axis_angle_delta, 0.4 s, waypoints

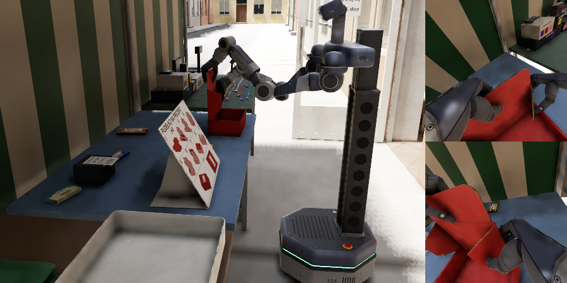R 624 -133 967, -1 82 -57, 100 -2 -5, 34, tips 14 16 124, 21 64 126, 4 66 125, -13 68 121, -28 68 109. L 642 -50 1059, -9 -26 -96, -97 25 2, 0, tips 17 -41 123, 21 -53 126, 4 -51 124, -13 -49 122, -27 -48 109. Base. Camera 412 1985 1398, 11 -94 -31, -99 -11 -1

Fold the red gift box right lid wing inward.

right position: 0.3 0.8 -0.4; rotation: 0.52 0.38 -0.76 4.7; gripper: 2.6; thumb: 0.1 0.7 -0.1; index: 0.0 -0.5 -0.1; middle: 0.0 -0.7 0.0; ring: 0.0 -0.9 0.0; little: 0.0 -0.8 0.0
left position: 0.0 -0.1 -1.0; rotation: 0.37 0.91 -0.19 0.8; thumb: -0.6 -2.7 -1.4; index: -0.2 2.0 -1.0; middle: 0.0 0.7 -0.4; ring: 0.1 0.1 0.0; little: 0.0 0.0 0.0
base: 0.0 0.0 0.0
